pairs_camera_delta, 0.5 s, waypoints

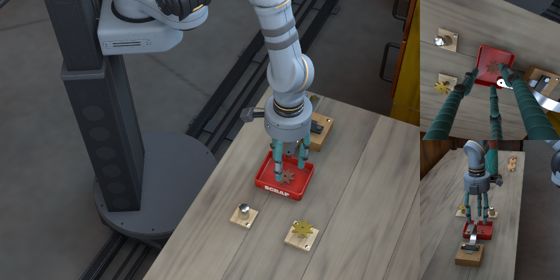R 177 57 1433, 6 64 77, -52 -63 57, 58. Base. Camera 1212, -6 -64 -76

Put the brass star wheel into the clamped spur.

position x=+20 y=+111 z=-101 rotation rx=+0.1 ry=+0.0 rz=+0.1 | base forward=+0 left=+0 turn_left=+0.0
